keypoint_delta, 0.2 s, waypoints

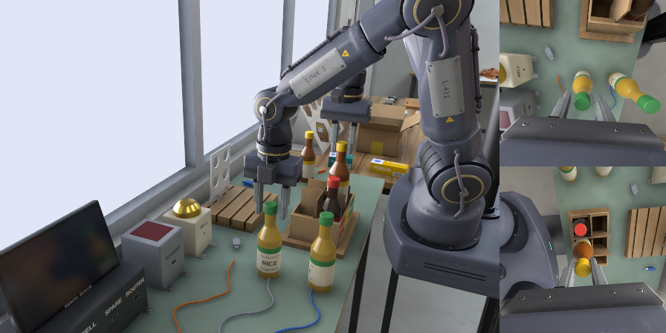R 231 319 941, 0 100 0, -92 0 40, 27. L 52 396 757, 0 100 0, 92 0 -40, 44. Base. Camera 555, 1 37 93, 100 -2 0

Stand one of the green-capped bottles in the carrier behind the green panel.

R500535499475499512524499490 L499500500465499515538500483 B500500500
